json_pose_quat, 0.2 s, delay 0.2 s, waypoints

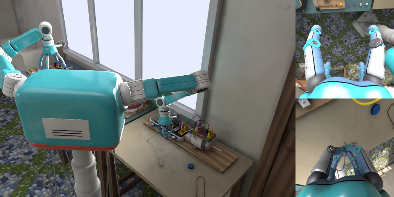R 228 -432 121, -30 -11 -95, -90 35 25, 2, tips 0 -2 120, 6 0 122, 0 14 120, -13 0 120. L 406 259 474, 1 0 -100, 0 -100 0, 126, tips 0 73 123, 73 0 123, 0 -73 123, -73 0 123. Base. Camera -930 -368 1046, 86 4 -50, 5 -100 2
{"right": {"position": [0.228, -0.432, 0.121], "rotation": [0.157, 0.568, -0.807, -0.042], "gripper": 0.002, "thumb": [0.000, -0.002, 0.120], "index": [0.006, 0.000, 0.122], "middle": [0.000, 0.014, 0.120], "ring": [-0.013, 0.000, 0.120]}, "left": {"position": [0.406, 0.259, 0.474], "rotation": [0.000, 1.000, 0.000, 0.003], "gripper": 0.126, "thumb": [0.000, 0.073, 0.123], "index": [0.073, 0.000, 0.123], "middle": [0.000, -0.073, 0.123], "ring": [-0.073, 0.000, 0.123]}, "base": [0.000, 0.000, 0.000]}

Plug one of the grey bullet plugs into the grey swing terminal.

{"right": {"position": [0.258, -0.439, 0.134], "rotation": [0.154, 0.779, -0.608, -0.014], "gripper": 0.000, "thumb": [0.000, 0.016, 0.106], "index": [-0.025, 0.000, 0.094], "middle": [0.000, -0.013, 0.101], "ring": [0.014, 0.000, 0.100]}, "left": {"rotation": [0.000, 1.000, 0.000, -0.001]}}
